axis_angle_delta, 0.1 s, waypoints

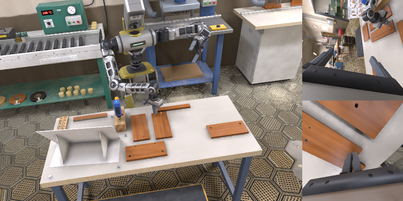R 465 -18 46, 0 1 -100, -84 -55 0, 5. L 451 268 420, 58 -73 -37, -21 30 -93, 110. Base. Camera 1742 -416 1194, -76 22 -62, 33 94 -7

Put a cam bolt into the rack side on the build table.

right position: -0.2 -0.3 -0.1; rotation: -0.61 -0.37 -0.70 0.7; gripper: 0.0
left position: 0.0 0.0 0.0
base: 0.0 0.0 0.0
